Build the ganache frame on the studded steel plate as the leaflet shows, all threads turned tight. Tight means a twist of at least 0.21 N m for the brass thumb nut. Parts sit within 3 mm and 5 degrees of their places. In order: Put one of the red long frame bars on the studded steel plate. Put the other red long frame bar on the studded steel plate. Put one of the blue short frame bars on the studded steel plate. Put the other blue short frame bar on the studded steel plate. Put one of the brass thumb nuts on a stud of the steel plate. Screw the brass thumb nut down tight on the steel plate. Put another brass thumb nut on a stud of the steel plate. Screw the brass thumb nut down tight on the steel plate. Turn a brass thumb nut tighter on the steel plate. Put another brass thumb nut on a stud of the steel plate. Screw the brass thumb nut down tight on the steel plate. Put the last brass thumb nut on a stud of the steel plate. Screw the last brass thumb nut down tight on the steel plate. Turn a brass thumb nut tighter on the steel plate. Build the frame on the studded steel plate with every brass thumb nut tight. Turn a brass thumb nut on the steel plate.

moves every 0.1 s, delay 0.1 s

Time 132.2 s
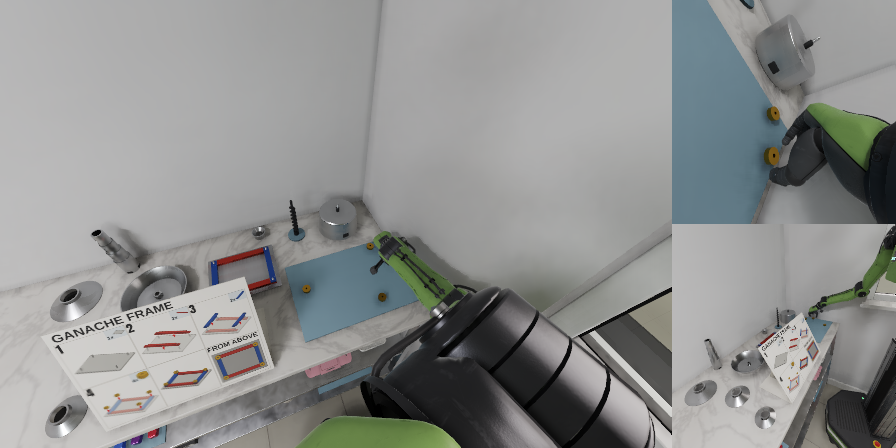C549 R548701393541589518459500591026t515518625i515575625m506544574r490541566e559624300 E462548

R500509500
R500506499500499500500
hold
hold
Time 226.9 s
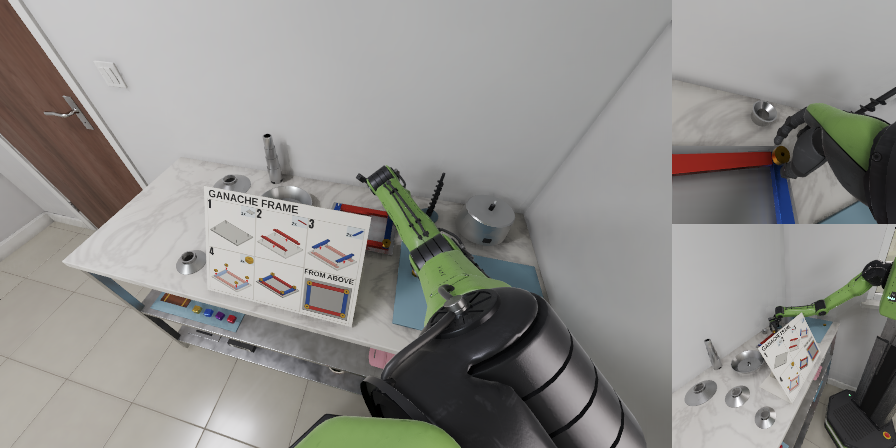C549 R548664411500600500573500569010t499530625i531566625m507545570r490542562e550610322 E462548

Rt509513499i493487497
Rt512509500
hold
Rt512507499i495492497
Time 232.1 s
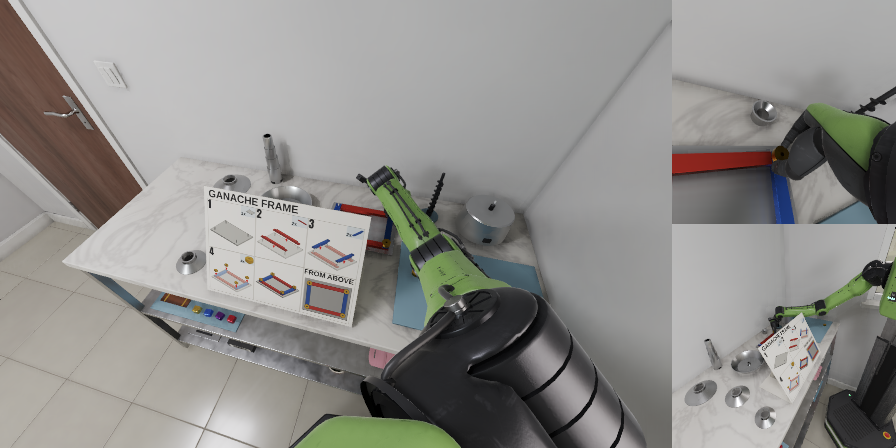C549 R548664411500600500573500569013t517529625i515567625m507545570r490542562e550610322 E462548

Rt497497500i502504500
Rt490499500i509500500
Rt484504500i515496500
Rt484508500i515492500
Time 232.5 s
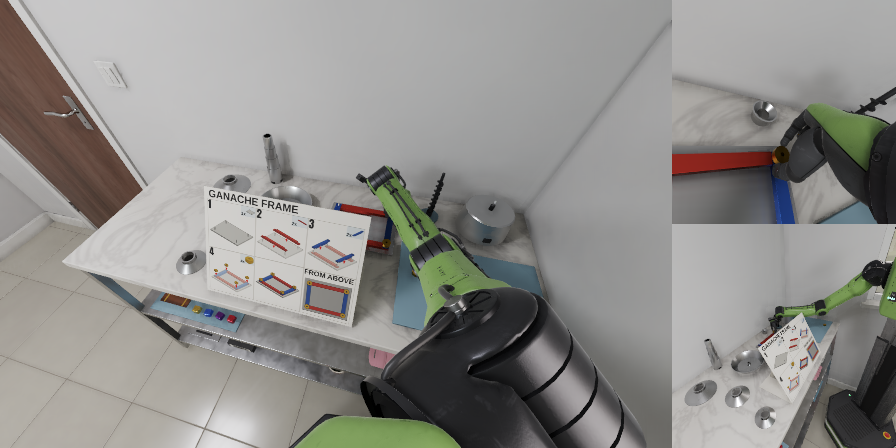C549 R548664411500600500573500569017t511525625i520571625m507545570r490542562e550610322 E462548

Rt491509499i508492499
Rt501511499i500490498
Rt509513498i494488497
Rt510512499i493488497
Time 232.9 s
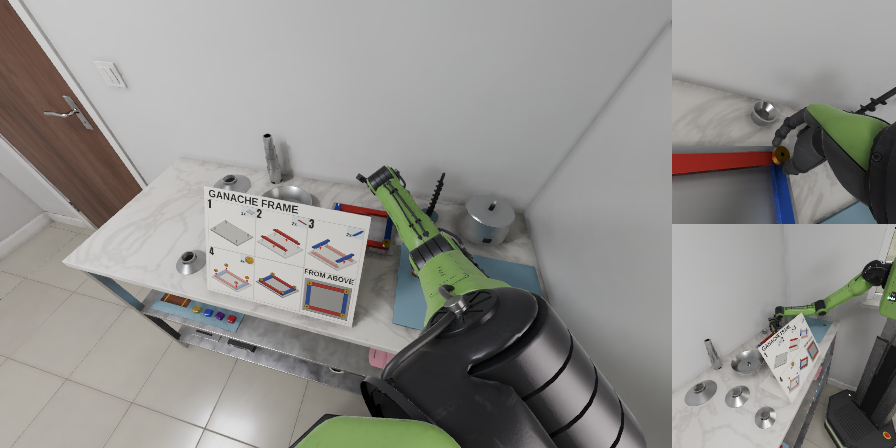C549 R548664411500600500573500569003t500535624i530561624m507545570r490542562e550610322 E462548

Rt511508500i495492498
Rt512507499i495492497
Rt513508498i495492497
Rt513509497i494492496
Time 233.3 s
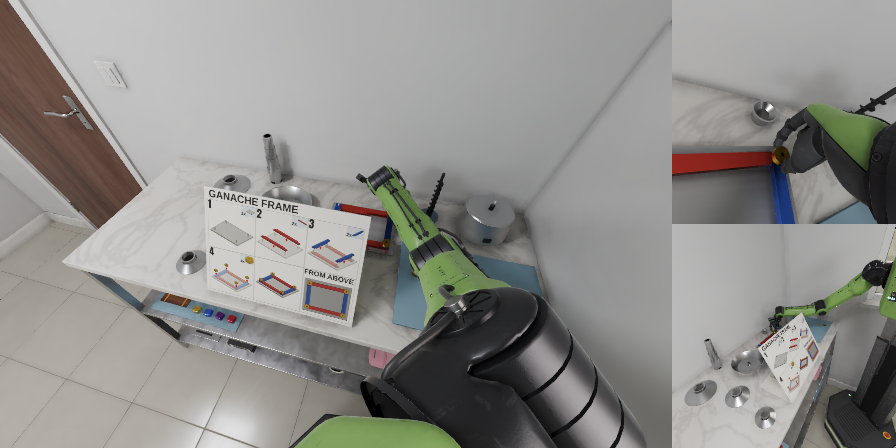C549 R548664411500600500573500569004t503534625i527562625m507545570r490542562e550610322 E462548

Rt513510496i493492496
Rt513511496i493491496
Rt512512496i493490497
Rt510513496
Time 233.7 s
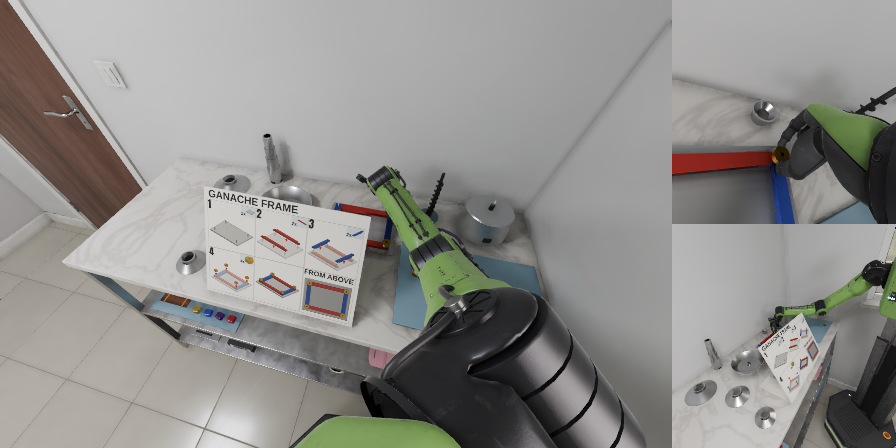C549 R548664411500600500573500569010t511530625i520566625m507545570r490542562e550610322 E462548

Rt508514496
Rt503498500i498503500
Rt502495500i499505500
Rt499496500i500505500
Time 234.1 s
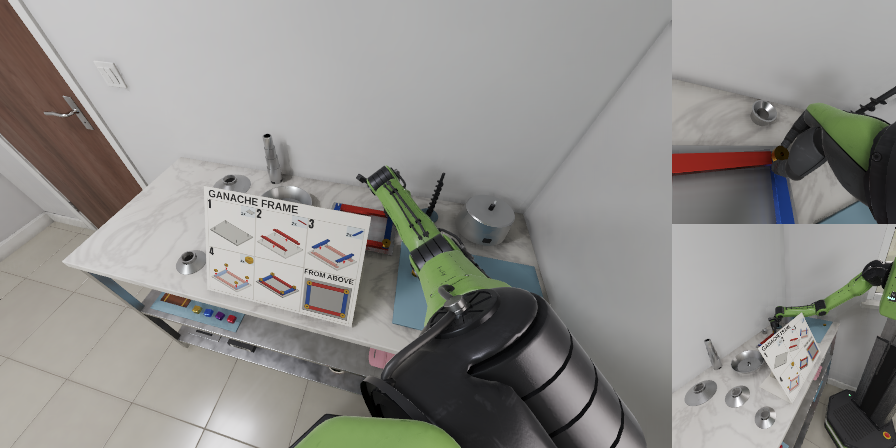C549 R548664411500600500573500569013t517528625i515568625m507545570r490542562e550610322 E462548

Rt493498500i507502500
Rt486502500i513498500
Rt483507500i516493500
Rt488509500i511492500
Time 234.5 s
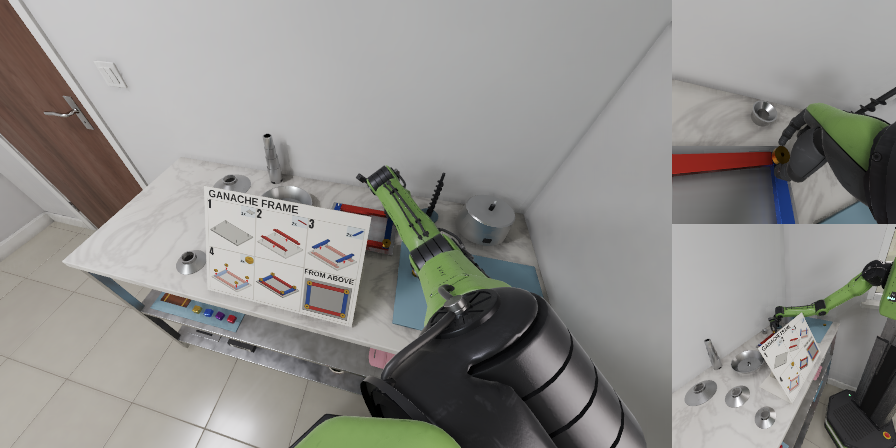C549 R548664411500600500573500569016t507526625i524570625m507545570r490542562e550610322 E462548

Rt497510499i503491499
Rt506512499i495488498
Rt510513498i493487496
Rt511508499i494492497
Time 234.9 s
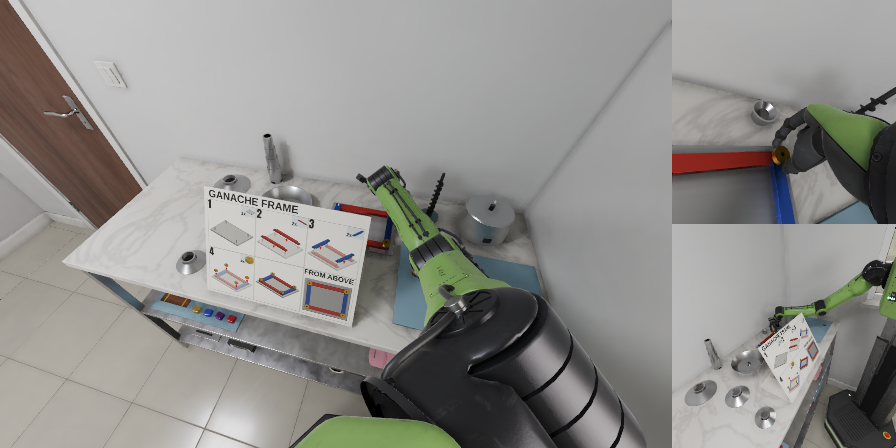C549 R548664411500600500573500569002t500536625i529560625m507545570r490542562e550610322 E462548

R500500500t511507499
Rt512507499i494493497
Rt512509498i494492497
Rt512509497i493492497
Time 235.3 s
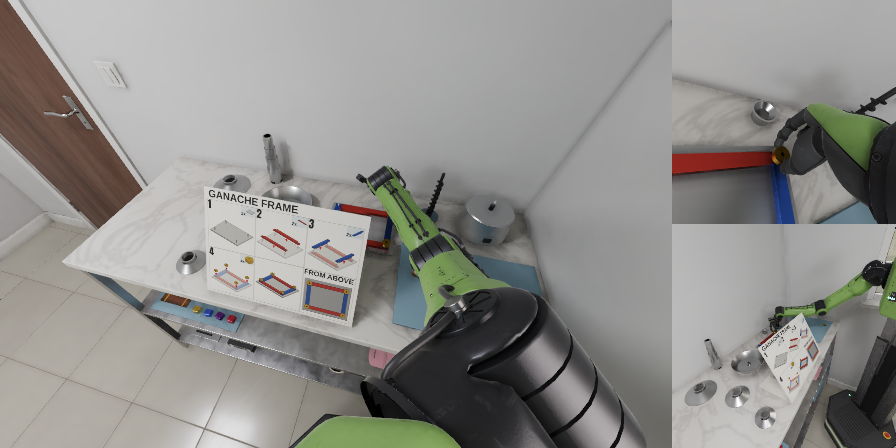C549 R548664411500600500573500569006t504533625i526563625m507545570r490542562e550610322 E462548

Rt513511496i494491496
Rt512512496i494490496
Rt511513496i496489497
Ri497488497
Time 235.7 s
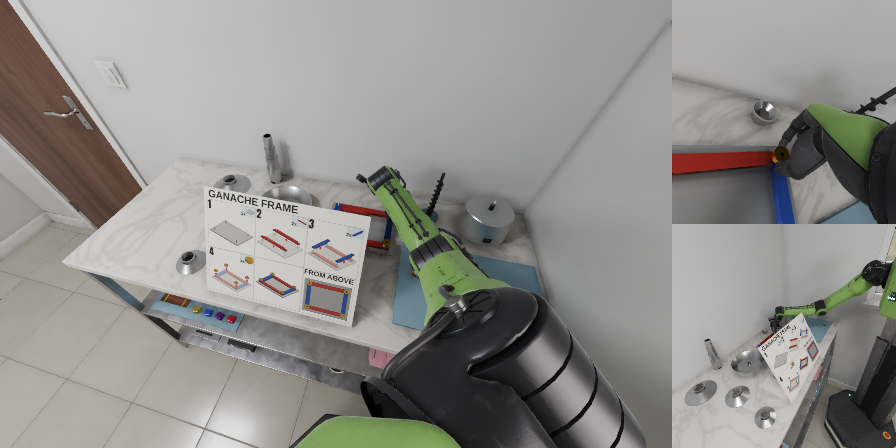C549 R548664411500600500573500569011t513530625i518566625m507545570r490542562e550610322 E462548

Rt504499499i498501500
Rt502496500i498504500
Rt501496500i499505500
Rt495497500i503503500
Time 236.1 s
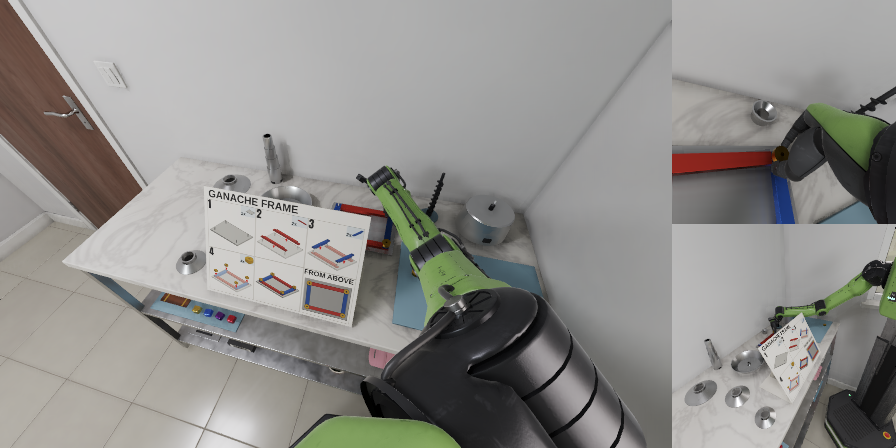C549 R548664411500600500573500569015t517527625i515569625m507545570r490542562e550610322 E462548

Rt488500500i511500500
Rt483505500i516495500
Rt485508500i515493500
Rt493509499i506491499
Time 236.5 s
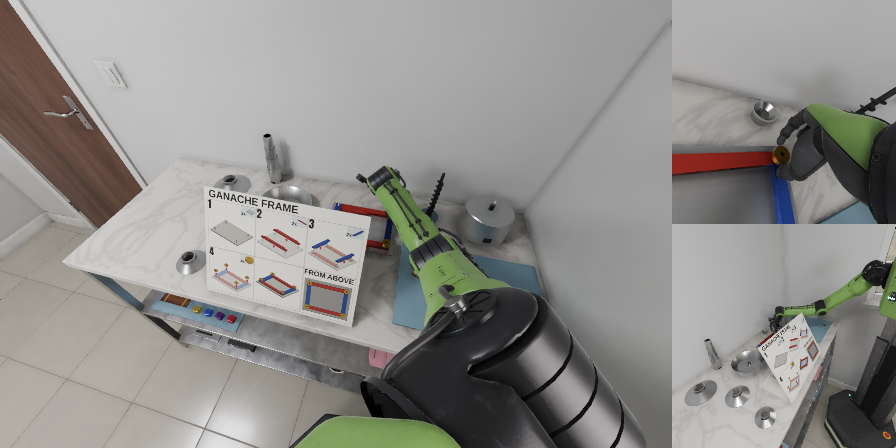C549 R548664411500600500573500569014t503528625i528569625m507545570r490542562e550610322 E462548

Rt503512499i498489498
Rt510513499i493487497
Rt512509500
Rt511508499
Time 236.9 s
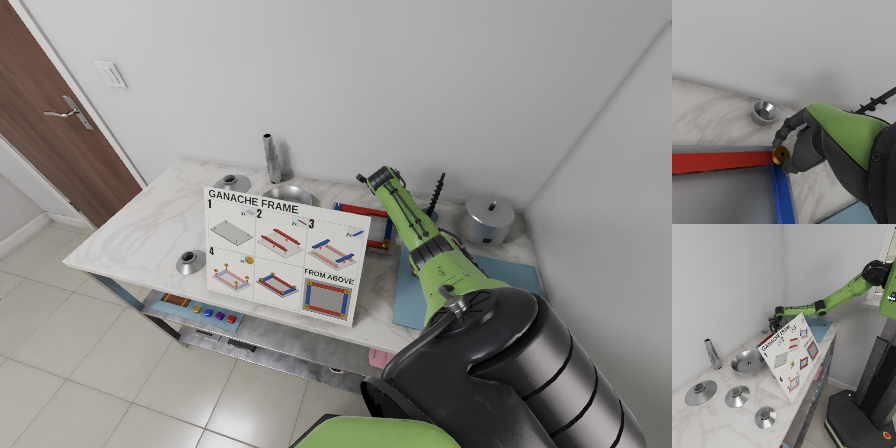C549 R548664411500600500573500569002t501536625i529560625m507545570r490542562e550610322 E462548

Rt512508499i495492497
Rt512508498i494492497
Rt512508497i492492496
Rt513510496i492492496
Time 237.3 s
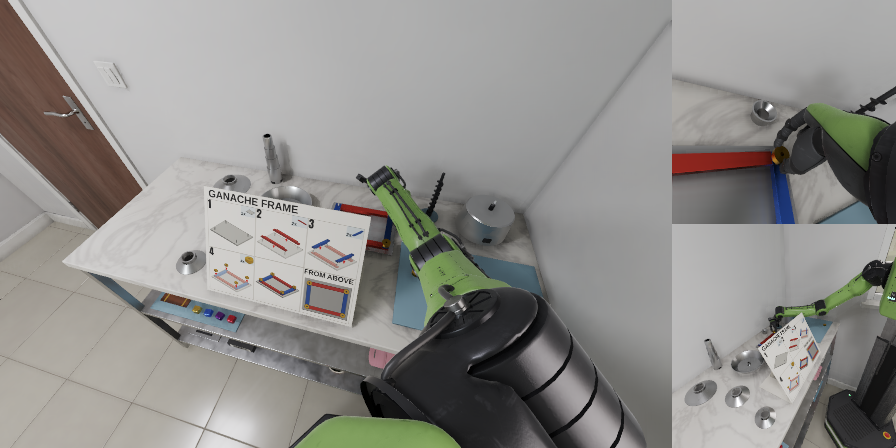C549 R548664411500600500573500569006t504533625i527562625m507545570r490542562e550610322 E462548

Rt513511496i493491496
Rt512513496i494489496
hold
Rt505500499i497501500
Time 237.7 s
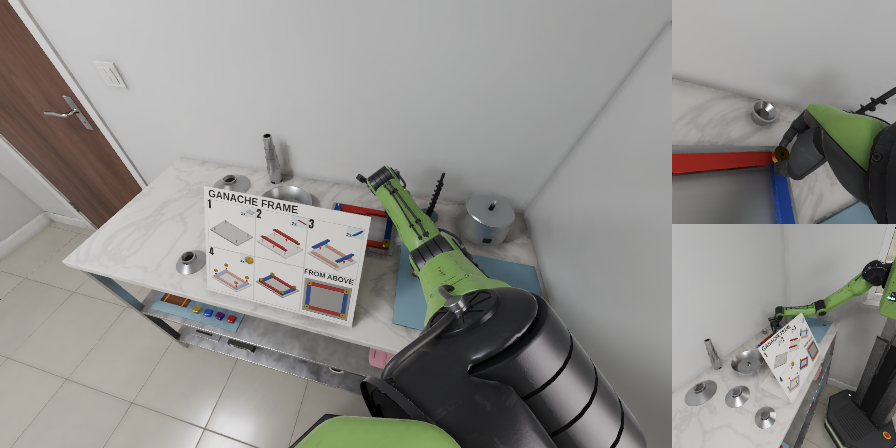C549 R548664411500600500573500569011t514530625i517566625m507545570r490542562e550610322 E462548

Rt503498499i499503500
Rt502496499i499505500
Rt498497500i501504500
Rt491499500i508501500
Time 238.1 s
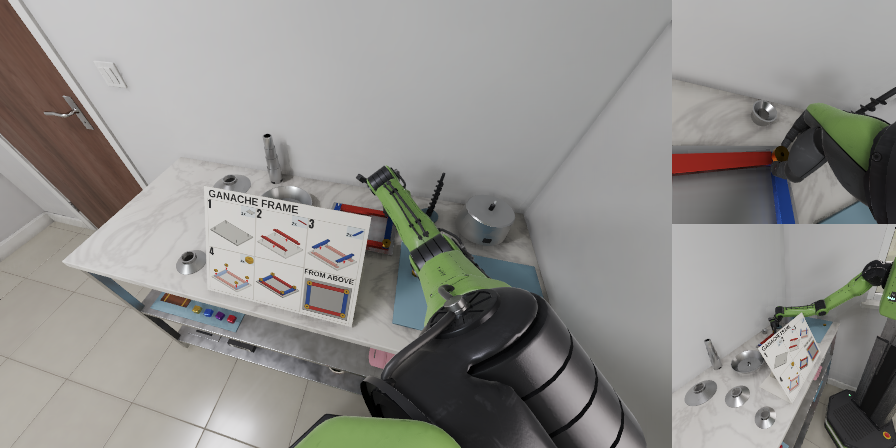C549 R548664411500600500573500569016t518527624i514570625m507545570r490542562e550610322 E462548

Rt484503500i514497500
Rt483507500i515493500
Rt490508500i510492500
Rt499510500i501490499
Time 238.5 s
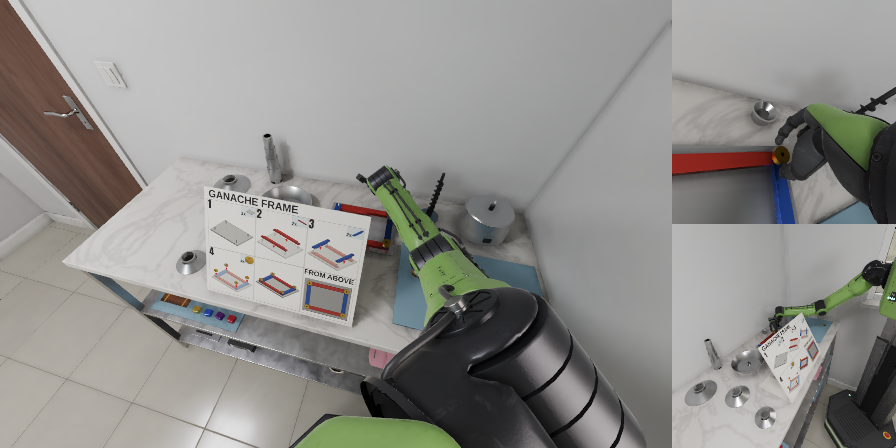C549 R548664411500600500573500569011t501529624i530567625m507545570r490542562e550610322 E462548

Rt507513499i495488497
Rt510513499i493487497
Rt511508500i495492498
Rt512508499i495492497
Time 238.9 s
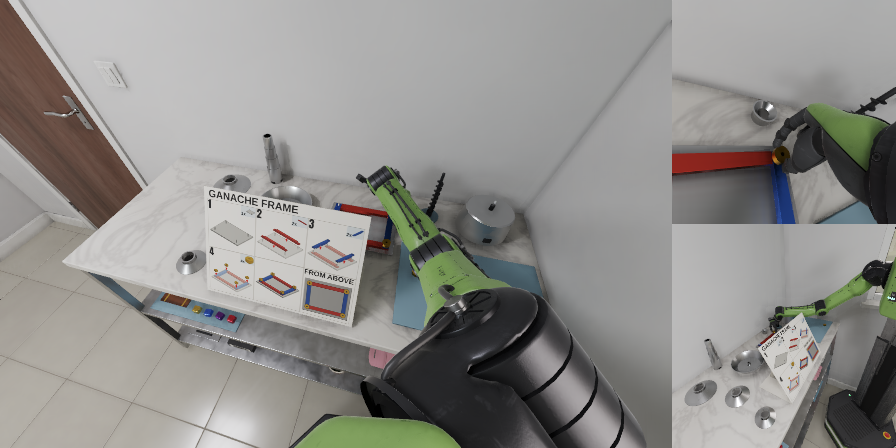C549 R548664411500600500573500569002t501536625i529560625m507545570r490542562e550610322 E462548

Rt512508498i494493496
Rt512509497i493492496
Rt512510496i493492496
Rt512511496i493491496
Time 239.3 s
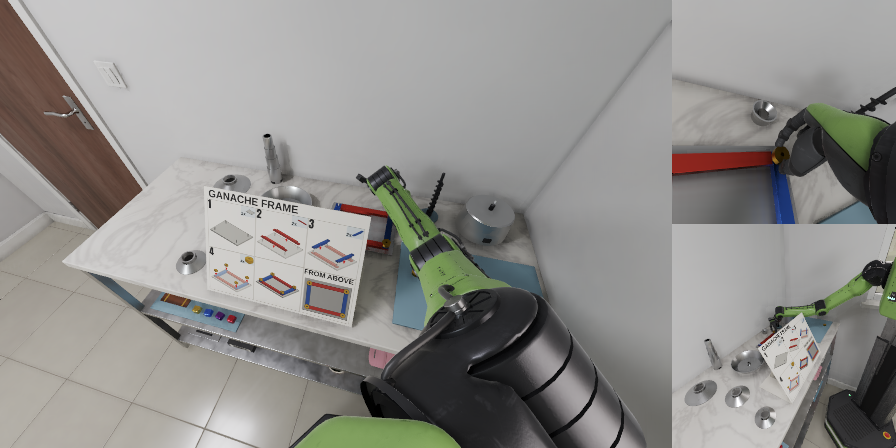C549 R548664411500600500573500569007t506532625i524564625m507545570r490542562e550610322 E462548

Rt512512496i494489497
Rt511513496
Ri498488497
Rt503499500i498502500
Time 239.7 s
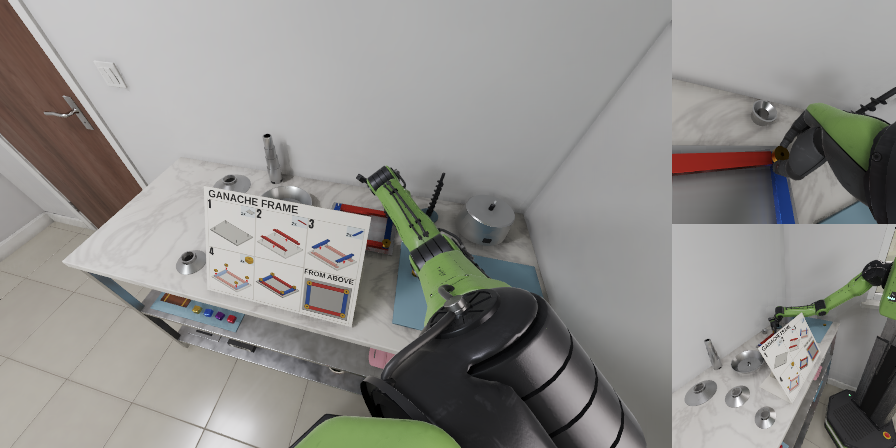C549 R548664411500600500573500569011t515530625i516567625m507545570r490542562e550610322 E462548

Rt502496500i499505500
Rt500496500
Rt494497500i505503500
Rt487501500i512498500
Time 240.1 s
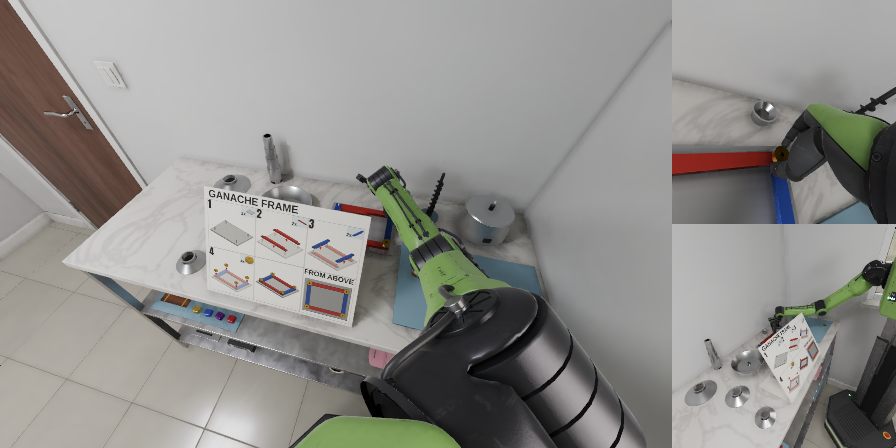C549 R548664411500600500573500569017t517526625i515571625m507545570r490542562e550610322 E462548

Rt483506500i516494500
Rt486508499i512492499
Rt495510499i505491499
Rt504512499i497489498
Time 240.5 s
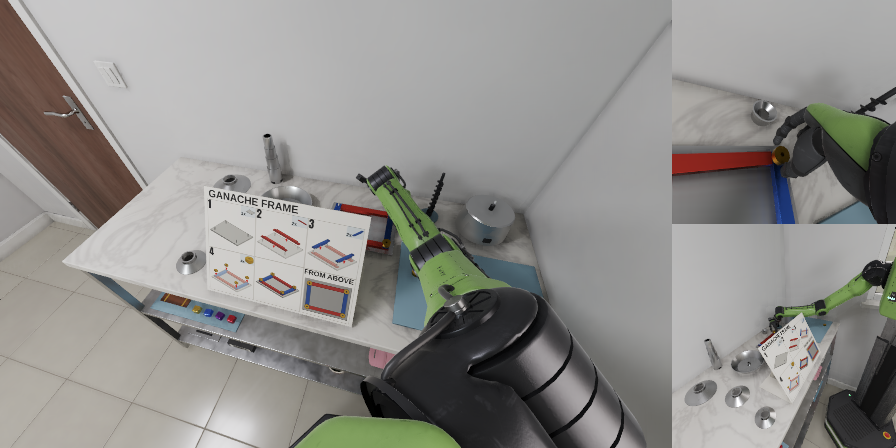C549 R548664411500600500573500569009t499531625i531565625m507545570r490542562e550610322 E462548

Rt510513499i494487497
Rt511508500i494491498
Rt511507499
Rt512507499i494493497
